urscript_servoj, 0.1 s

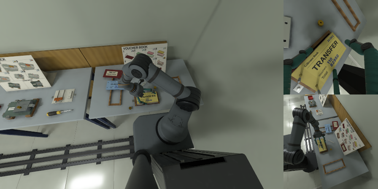R joints 40 -100 59 97 -40 69 -123, 376 53 55, -1 -61 -79, 0 -79 61, 123. Torso joints 773. Base. Camera 4 161 808, 47 -6 -88, -13 -99 0
servoj([0.7046, -1.7403, 1.0292, 1.7010, -0.6945, 1.2100, -2.1533])
rq_move(9)
set_torso([0.773])
set_base([0.000, 0.000, 0.0000])

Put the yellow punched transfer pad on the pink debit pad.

servoj([0.7053, -1.7403, 1.0282, 1.7013, -0.6935, 1.2090, -2.1544])
rq_move(0)
